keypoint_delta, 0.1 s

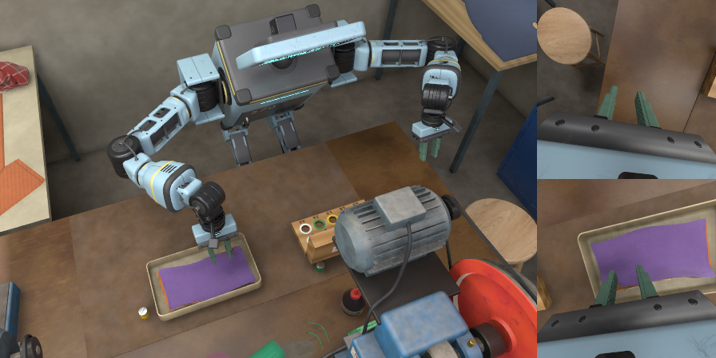R -146 1153 646, 10 97 -24, -93 0 -36, 33. L 495 1125 990, 10 96 -25, -93 0 -37, 32. Base. Camera 1239, -1 78 62, 100 1 0

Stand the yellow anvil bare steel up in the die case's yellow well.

R458501475499500499499500499 L500501500500499500500499500 B500500500
